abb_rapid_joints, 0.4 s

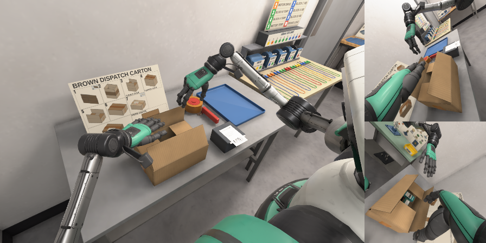R joints 64 29 -35 83 82 -90 -54, 558 -110 261, 16 3 -99, 3 100 4, 83, tips 15 -1 125, 23 94 126, 6 100 125, -10 40 66, -22 39 60. L joints 32 54 -23 119 80 -63 -20, 464 141 214, 14 -20 -97, -50 83 -24, 30, tips 55 -104 74, 27 -144 96, 5 -153 102, -17 -145 97, -39 -123 85. Torso joints 280. Base. Camera 91 292 692, 59 -46 -66, -56 -83 7
T_ROB_R: MoveAbsJ [63.8,29.3,-35.1,82.9,81.7,-89.9,-53.7], vmax, fine, tool0;
T_ROB_R: g_MoveTo 82.8;
T_ROB_R: Set_thumb [14.8,-0.8,124.9];
T_ROB_R: Set_index [23.3,94.2,125.9];
T_ROB_R: Set_middle [5.9,99.7,125.5];
T_ROB_R: Set_ring [-9.8,40.3,66.1];
T_ROB_R: Set_little [-21.6,38.7,60.3];
T_ROB_L: MoveAbsJ [31.7,54.0,-23.2,119.1,80.3,-62.9,-20.0], vmax, fine, tool0;
T_ROB_L: g_MoveTo 29.8;
T_ROB_L: Set_thumb [55.2,-103.7,74.3];
T_ROB_L: Set_index [27.0,-143.7,96.5];
T_ROB_L: Set_middle [4.6,-153.3,101.8];
T_ROB_L: Set_ring [-17.4,-145.2,96.9];
T_ROB_L: Set_little [-39.4,-123.1,84.7];
Set_torso [280.3];
Set_base [0.0,0.0,0.0];

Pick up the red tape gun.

T_ROB_R: MoveAbsJ [44.8,47.2,-24.0,100.0,79.8,-73.8,-68.5], vmax, fine, tool0;
T_ROB_R: g_MoveTo 58.0;
T_ROB_R: Set_thumb [15.1,10.2,124.8];
T_ROB_R: Set_index [23.3,84.0,125.8];
T_ROB_R: Set_middle [5.9,83.6,125.4];
T_ROB_R: Set_ring [-9.9,40.4,65.9];
T_ROB_R: Set_little [-21.4,38.7,60.2];
T_ROB_L: MoveAbsJ [31.6,54.0,-23.2,119.1,80.2,-62.9,-20.0], vmax, fine, tool0;
T_ROB_L: g_MoveTo 29.2;
T_ROB_L: Set_thumb [54.9,-103.5,74.8];
T_ROB_L: Set_index [27.1,-143.7,96.5];
T_ROB_L: Set_middle [4.2,-153.6,101.4];
T_ROB_L: Set_ring [-17.4,-145.5,96.8];
T_ROB_L: Set_little [-39.9,-122.8,85.3];
Set_base [-0.1,-0.1,0.0];
